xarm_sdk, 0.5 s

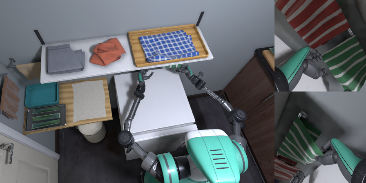R 790 -78 162, 43 90 -3, 90 -43 -7, 0, tips 16 35 126, 22 49 125, 4 51 127, -13 47 122, -28 49 109. L 800 132 148, 49 -87 -4, -87 -49 7, 36, tips 15 -21 124, 21 -72 126, 4 -72 126, -13 -73 122, -27 -75 109. Base. Camera 19 432 1360, 45 -13 -88, -19 -98 4
right.set_servo_cartesian([789.6, -78.3, 161.8, -114.6, -85.3, -0.8])
right.set_gripper_position(0)
right.move_thumb(16.1, 35.3, 125.9)
right.move_index(22.3, 48.9, 125.2)
right.move_middle(4.3, 50.7, 126.6)
right.move_ring(-12.7, 47.4, 122.0)
right.move_little(-28.0, 49.2, 109.2)
left.set_servo_cartesian([799.8, 131.9, 147.8, 120.1, -85.2, -0.8])
left.set_gripper_position(318)
left.move_thumb(15.2, -21.4, 124.1)
left.move_index(20.8, -72.2, 125.7)
left.move_middle(4.1, -72.3, 125.6)
left.move_ring(-12.6, -72.8, 121.5)
left.move_little(-27.3, -74.8, 108.9)
base.move(0.0, 0.0, 0.0)

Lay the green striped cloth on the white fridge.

right.set_servo_cartesian([789.5, -78.3, 161.9, -114.6, -85.4, -0.8])
right.move_thumb(15.6, 51.8, 121.0)
right.move_index(20.6, 40.7, 122.8)
right.move_middle(4.7, 45.6, 123.7)
right.move_ring(-12.7, 48.0, 122.0)
left.set_servo_cartesian([839.5, 133.9, 149.4, 120.5, -85.1, -1.1])
left.move_thumb(15.4, -21.3, 124.0)
left.move_index(20.8, -72.4, 125.7)
left.move_middle(4.1, -72.5, 125.6)
left.move_ring(-12.6, -73.3, 121.5)
left.move_little(-27.2, -74.6, 108.9)
base.move(-0.1, -0.1, 0.0)
